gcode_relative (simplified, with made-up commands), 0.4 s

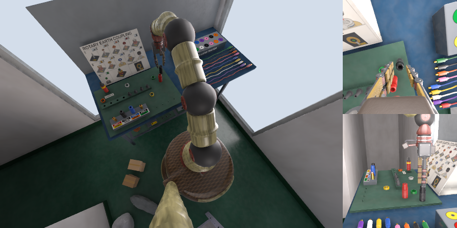R 761 -144 971, 1 0 -100, -19 -98 0, 40. Camera 34 161 1737, 36 -20 -91, -48 -88 0

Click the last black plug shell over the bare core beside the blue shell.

G91 G1 X-0.2 Y0.1 Z-18.4 A0.1 B0.2 C0.0 S39.6
